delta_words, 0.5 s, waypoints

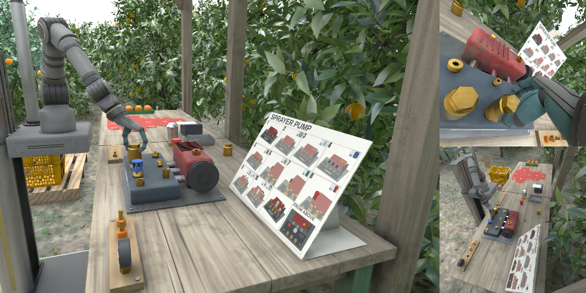R -281 277 952, 0 100 0, 99 0 -16, 36, tips 12 14 105, 21 62 105, 5 62 105. Base. Camera 412, 1 27 96, 100 -3 0

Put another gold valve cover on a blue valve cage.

R down 16 tipaway 0 close 15t503528492i498486496m500485495 B500500500
